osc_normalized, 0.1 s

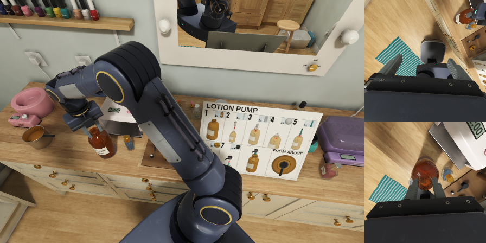R 546 -61 171, 0 0 -100, 0 -100 0, 33. L 410 176 457, 0 0 -100, 0 -100 0, 110. Base. Head -42 53. Camera 28 -49 749, 45 -41 -80, -67 -74 0

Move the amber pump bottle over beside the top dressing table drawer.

[0.000, -0.001, -0.020, 0.000, 0.000, 0.000, 0.63, 0.000, 0.000, 0.000, 0.000, 0.000, 0.000, -1.00, 0.000, 0.000, 0.000, 0.000, 0.000]
